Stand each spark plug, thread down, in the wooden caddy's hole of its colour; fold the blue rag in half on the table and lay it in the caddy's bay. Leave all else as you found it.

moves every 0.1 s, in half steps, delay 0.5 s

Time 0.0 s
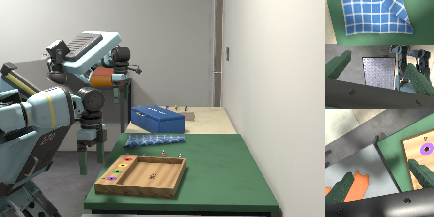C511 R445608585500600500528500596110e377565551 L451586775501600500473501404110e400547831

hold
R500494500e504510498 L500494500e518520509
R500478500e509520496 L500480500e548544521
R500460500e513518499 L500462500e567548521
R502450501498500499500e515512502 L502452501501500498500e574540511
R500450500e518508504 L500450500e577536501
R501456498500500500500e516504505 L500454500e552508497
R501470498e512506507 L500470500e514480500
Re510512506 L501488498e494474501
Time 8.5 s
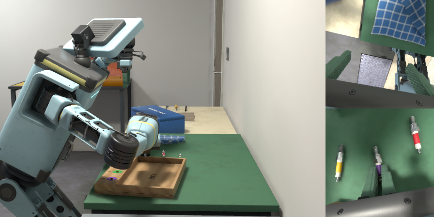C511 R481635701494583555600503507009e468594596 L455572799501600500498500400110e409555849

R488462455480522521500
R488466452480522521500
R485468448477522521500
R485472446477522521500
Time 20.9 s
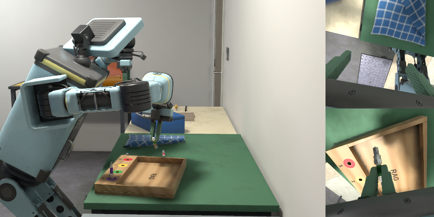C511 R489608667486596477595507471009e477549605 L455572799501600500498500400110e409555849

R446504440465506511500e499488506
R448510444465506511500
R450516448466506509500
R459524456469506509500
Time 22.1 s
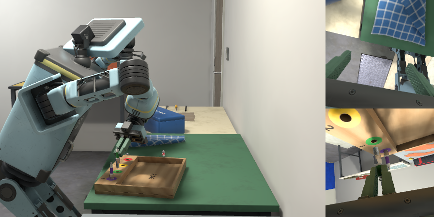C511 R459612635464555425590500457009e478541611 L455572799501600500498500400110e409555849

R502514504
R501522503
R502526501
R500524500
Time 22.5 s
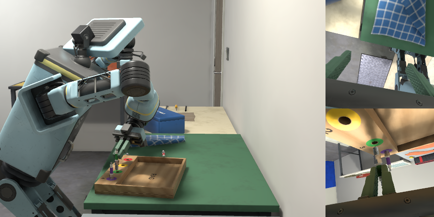C511 R459613634463555425590501456009e478541611 L454572799501600500498500400110e409555849

R500520500
R500512500
hold
hold
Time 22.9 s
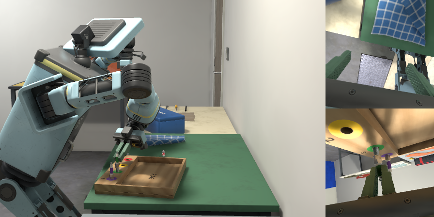C511 R460617635463555425590501456009e479544612 L455572799501600500498500400110e409555849

R500502500500500500524
hold
R500500500
hold
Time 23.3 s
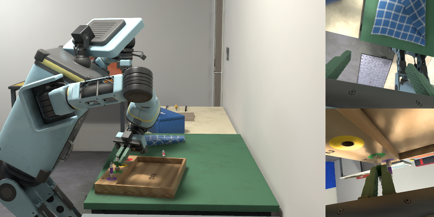C511 R460620635463555425590500456009e480546613 L454572799501600500498500400110e409555849

hold
hold
R501498506504500498500
R504494512509498496500
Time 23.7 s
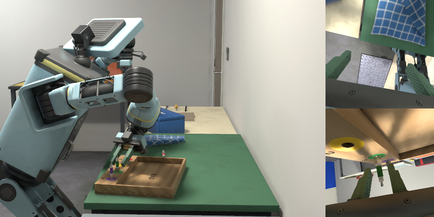C511 R460620635463555425590500456033e480546613 L455572799501600500498500400110e409555849

R510488522515498495500
R512484534521496492500e491476492
R512484545530496490500e488472493
R509484553534494491500
R508488559534494491500
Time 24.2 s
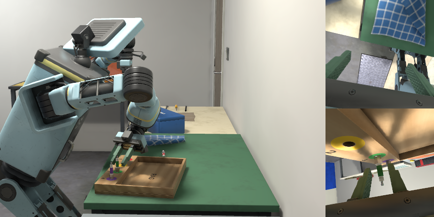C511 R460620636464557426590501457033e480545612 L455572799501600500498500400110e409555849

R507492561535494489500
R506494563535496489500
R503496563535496489500
R499500566537494490500
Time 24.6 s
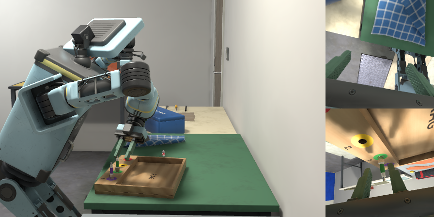C511 R462616645471573439592503461033e477540611 L454572799501600500498500400110e409555849

R497504564537494490500e498500496
R497506564535494489500
R497506564535494489500
R495508565535494489500
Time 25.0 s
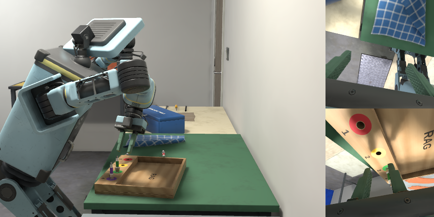C511 R464615659480589459594505465033e476539609 L454572799501600500498500400110e409555849

R495512565535496489500
R493514564537496490500
R494516562537494490500e505522496
R495518561535494489500
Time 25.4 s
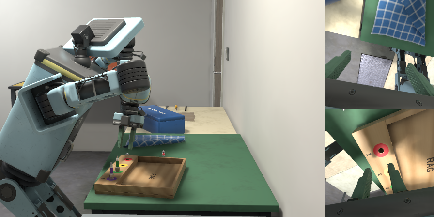C511 R463616673489598483596506472033e476540609 L454572799501600500498500400110e409555849

R493522560535494489500
R493526557537494490500
R493530552537494490500
R496532540532496490500
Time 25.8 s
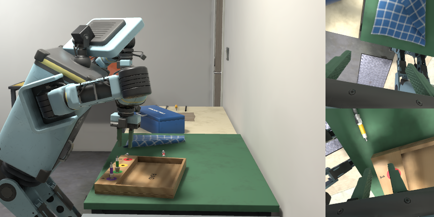C511 R462619687498600509597504477033e478545608 L455572799501600500498500400110e409555849

R496530528526496493500
R498524518518498494500
R501516510512498496500e496524491
hold
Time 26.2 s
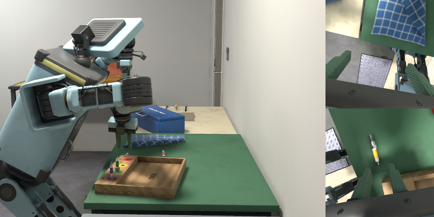C511 R461624699504593535598502482033e480555608 L455572799501600500498500400110e409555849

hold
hold
R499506502
R501514503500502500500
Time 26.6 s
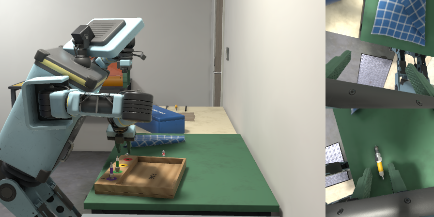C511 R460629704508587549599500485033e479564606 L455572799501600500498500400110e409555849

R501522506
R501524506
R501520506
R501514503
R499508502
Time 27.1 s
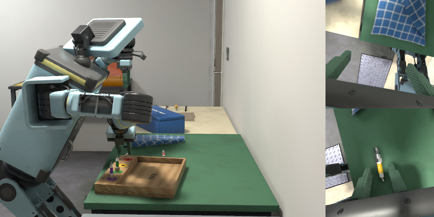C511 R460630704508587549599500485033e480566606 L454572799501600500498500400110e409555849

hold
hold
R500500500502500501467
hold
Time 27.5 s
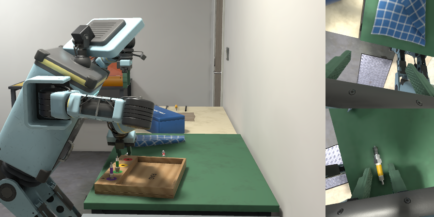C511 R461635705508587549599500484033e480570607 L455572799501600500498500400110e409555849

hold
hold
hold
hold
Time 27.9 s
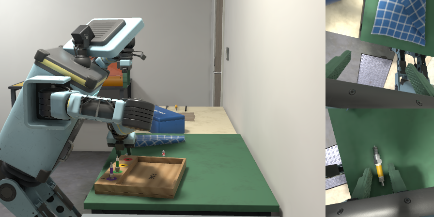C511 R460636705508587549599500484033e480570607 L454572799501600500498500400110e409555849

hold
hold
R501496498496502502500
R499490497492504505500
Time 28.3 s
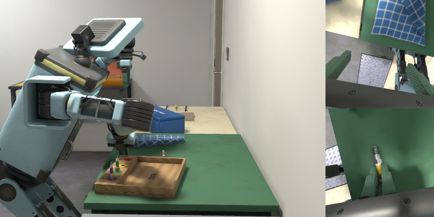C511 R460636705508586550599500484009e480570607 L455572799501600500498500400110e409555849

R500480496487508509500
R500472493483510513500e510450522
R500464488478512517500
R499458483474514519500
R499456478473516521500
R499458476473516521500
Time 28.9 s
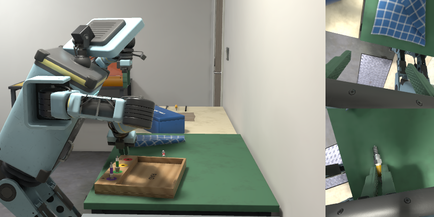C511 R460633705506589545598503481009e481567609 L455572799501600500498500400110e409555849

R499460471473514521500
R500462467473514521500
R500464462473516521500
R502466459473516521500
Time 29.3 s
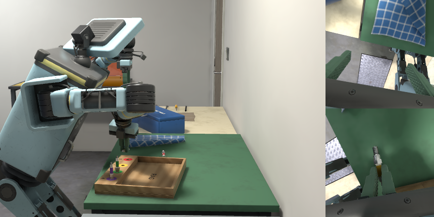C511 R460625701497596528594512469009e482555613 L454572799501600500498500400110e409555849

R503470457473516521500
R502472456471516520500
R503474454471516520500e494480499
R502478452473514521500
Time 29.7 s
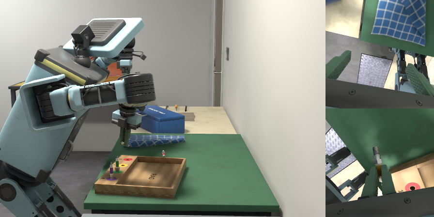C511 R460616694484598510588518456009e481548614 L454572799501600500498500400110e409555849

R503482450473514521500
R504484448473516521500
R504486448473516521500
R503490450473516521500
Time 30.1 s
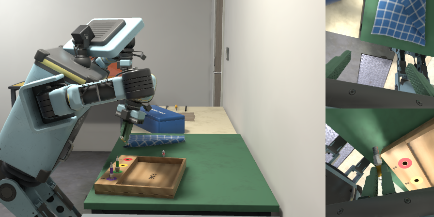C511 R461610685469595492578521441009e479544613 L455572799501600500498500400110e409555849

R503494450471514520500
R503498450471514520500
R502502452473516521500
R502508452473516521500e500512493
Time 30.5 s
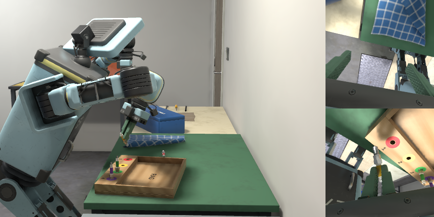C511 R461606674453586479567519429009e478544610 L455572799501600500498500400110e410555849

R503514454473514521500e502514497 Le494492499
R502520463473514521500
R500526474477514518500
R501526484480512513500
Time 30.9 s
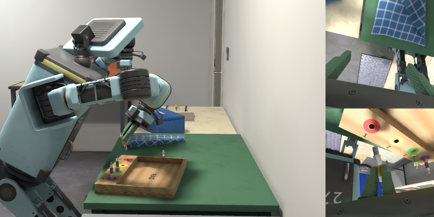C511 R462606663438572469556513418009e478546608 L455572799501600500498500400110e410555849

R501520491485508509500
R499512497491504506500
R498506499
hold
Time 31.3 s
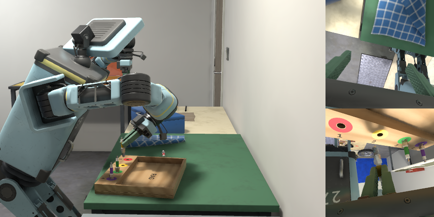C511 R462610655424555465545504411009e479551607 L454572799501600500498500400110e409554848

R500500500500500500500
hold
R500502500
R502508501
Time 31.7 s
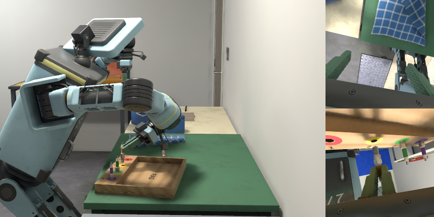C511 R462613654420548464541500409009e480554609 L455572799501600500498500400110e409554849

R503514499
R503520499
R500526500
R500526500
R500522500
hold
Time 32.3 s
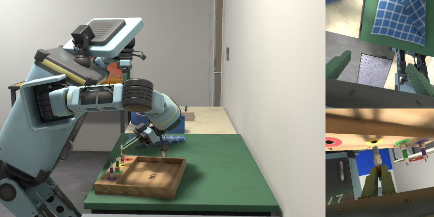C511 R462614654420548464541500409009e480555609 L454572799501600500498500400110e409554849

hold
R500500500
hold
R500500500500500500524
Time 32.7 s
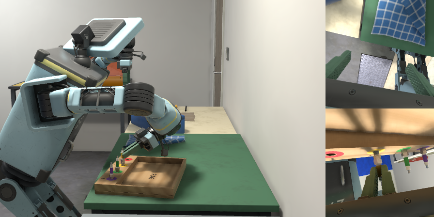C511 R462619653420548464541500409009e481558610 L455572799501600500498500400110e409554849

hold
hold
hold
hold
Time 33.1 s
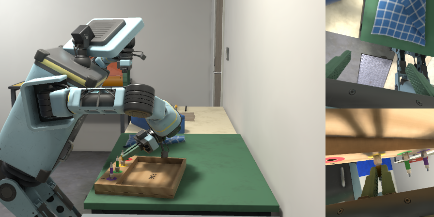C511 R462620653420548464541500409009e481559610 L454572799501600500498500400110e409554849

hold
R503498502503498499500
R508496505507496497500
R515492510513494491500
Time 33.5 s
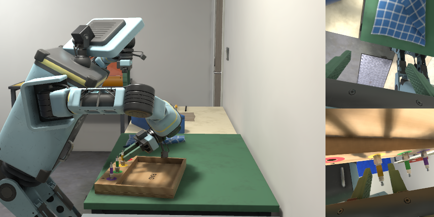C511 R462620653420548464541500409033e481559610 L455572799501600500498500400110e409554849

R520490513519492488500
R526486519524488484500
R533486523528486482500e497476501
R534488528531486481500
R533492530529486483500
R532494532528486482500
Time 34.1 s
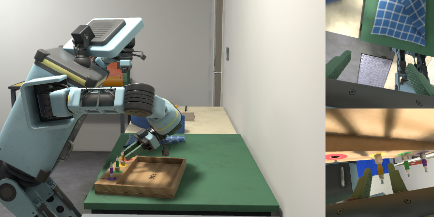C511 R465619655423554465544504410033e480557609 L455572799501600500498500400110e409554849

R533494535531486481500
R531496538531486481500
R531498538529486483500
R529500540529486483500
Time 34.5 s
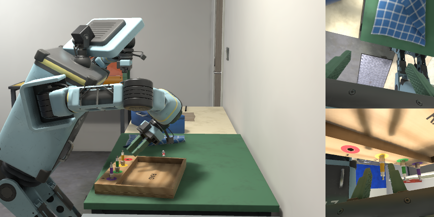C511 R471616660435570470554516418033e480553609 L454572799501600500498500400110e409554849

R529502540531486481500
R527504540529486480500
R527502540529486480500
R526504542529486483500e499504497
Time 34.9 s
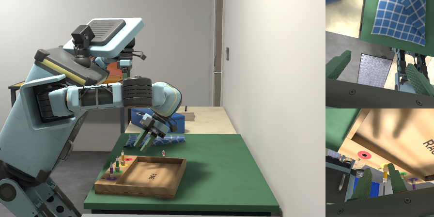C511 R478615668448583481566525429033e479552608 L454572799501600500498500400110e409554848

R526506542529486483500
R525508544531486481500
R525508544531486481500
R523508543531488481500
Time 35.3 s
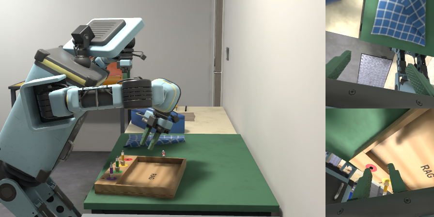C511 R485615677462592495577529442033e479553608 L454572799501600500498500400110e409554848

R522508544529486483500
R522510544529486483500
R520512543531486481500
R519514541531486481500
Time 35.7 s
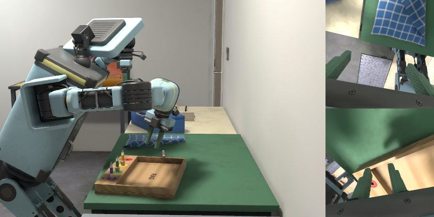C511 R490617686474596512586529458033e479556606 L455572799501600500498500400110e409554848

R519514541531486481500
R517516541531486481500
R515518540529486483500e496534495
R513522539529488483500
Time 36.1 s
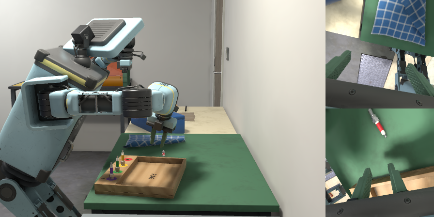C511 R495619695484594531593525473033e479562605 L455572799501600500498500400110e409554848

R511524535528488482500
R509524527527488484500
R506520520523490486500
R503516514516494489500
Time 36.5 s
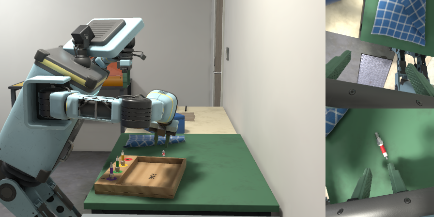C511 R499622704492586550598516489033e478570604 L455572799501600500498500400110e409554849

R499510509509496494500
R500504504504498498500
hold
hold
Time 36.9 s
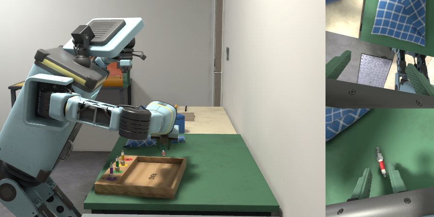C511 R501627711496575566600505500033e477579603 L455572799501600500498500400110e409554849

R499506502
R500514504
R499522506503500499500
R499524509
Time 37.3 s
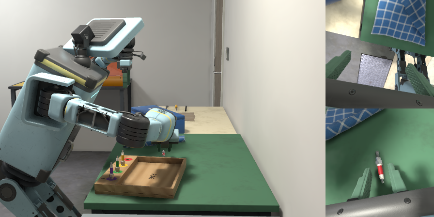C511 R501629713498571570600500503033e476582602 L454572799501600500498500400110e409554849

R497522508500500500500
R499514506
R501508503
hold
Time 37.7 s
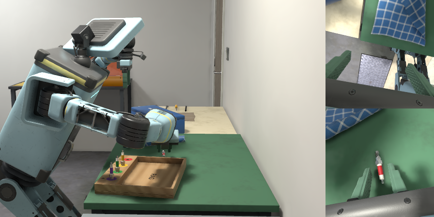C511 R501631713498571570600500503033e476584603 L454572799501600500498500400110e409554849

hold
R500500500500500500467
hold
hold
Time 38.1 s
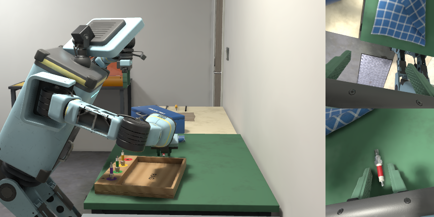C511 R501635715498571571600500503033e476586604 L455572799501600500498500400110e409554849

hold
hold
hold
hold
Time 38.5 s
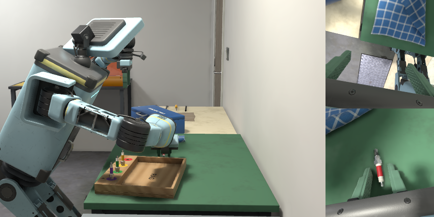C511 R501635715498571571600500503017e476586604 L455572799501600500498500400110e409554849

hold
R498494499496502502500
R499488497491504504500
R499478494485506505500
R495470492479508508500
R493462489471512512500
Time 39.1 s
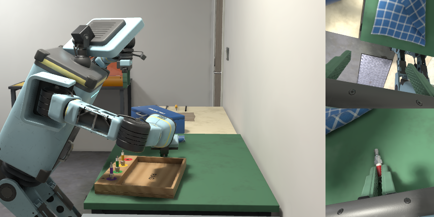C511 R501635715498571571600500503009e476586604 L454572799501600500498500400110e409554849

R491458485467514515500
R487456480465514514500e516430527
R484458476466512512500e514430527
R480458471465512514500
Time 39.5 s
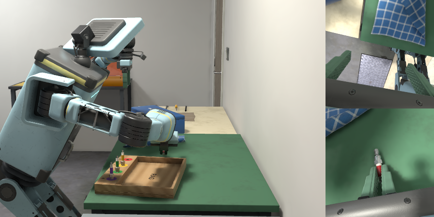C511 R500631714498578563600504498009e478579606 L455572799501600500498500400110e409554849

R477462469465514514500
R475464465465514514500
R471468463465514514500
R469470462465514514500
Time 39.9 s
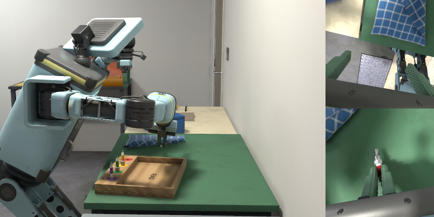C511 R498622710495590543598512486009e482565612 L455572799501600500498500400110e409554848

R468472461467514515500
R467476458467514515500
R465480457465514514500
R464482456465512514500
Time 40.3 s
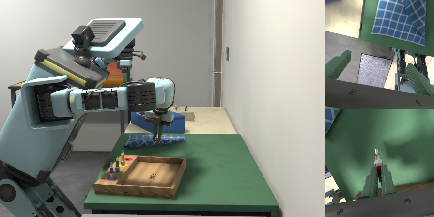C511 R492614702488597519594517472009e483554616 L454572799501600500498500400110e409554848

R462486455465512514500
R462490455465514514500
R461494457465514514500
R461498457466514512500e499488509
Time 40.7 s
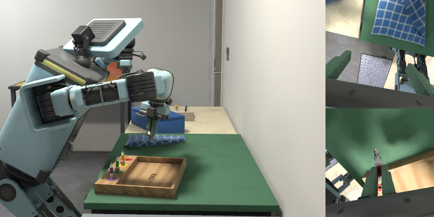C511 R485608693479598496589517457009e482547620 L455572799501600500498500400110e409554848

R462504455465514514500e501494510
R464512459467514515500e503502514
R466522464467514515500
R475526472469512511500
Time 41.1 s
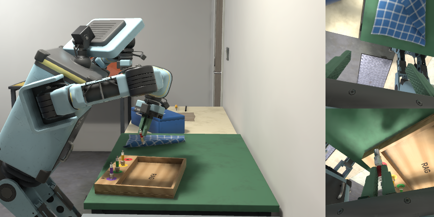C511 R477606684468591475582514444009e482544623 L455572799501600500498500400110e409554848

R483526482475510510500
R492522490483508508500
R494514494488504504500
R498506499
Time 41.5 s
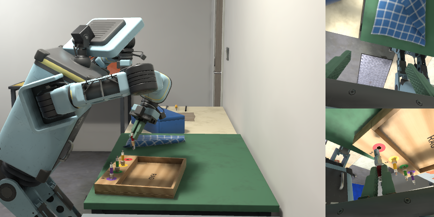C511 R469608676457580459575507435009e482543624 L455572799501600500498500400110e409554849

R500502500
hold
hold
R499508502
